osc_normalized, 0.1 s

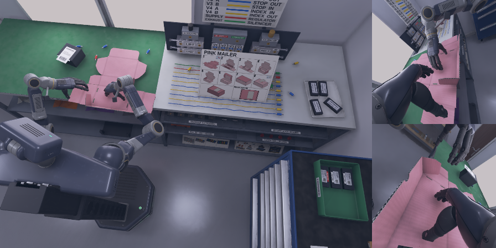R 534 -34 872, 1 1 -100, 21 98 1, 96, tips 13 -7 123, 21 106 124, 5 105 127, -13 107 121, -28 105 102. L 491 156 961, 6 -13 -99, -48 87 -14, 96, tips 16 12 123, 21 -106 124, 4 -107 125, -13 -107 121, -28 -105 102. Base. Camera -122 -560 2140, 38 5 -92, 11 -99 -1

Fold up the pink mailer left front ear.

[0.020, -0.021, 0.108, 0.013, -0.001, 0.000, -0.98, 0.007, -0.001, 0.006, 0.000, -0.016, 0.003, 0.001, -0.014, -0.010, 0.000, -0.025, 0.000, 0.003, -0.013, 0.006, -0.003, 0.001, 0.000, -0.001, -0.003, 0.000, -1.00, 0.000, 0.000, 0.000, 0.000, 0.000, 0.000, 0.000, 0.000, 0.000, 0.000, 0.000, 0.000, 0.000, 0.000, 0.000, 0.000, 0.000, 0.000]
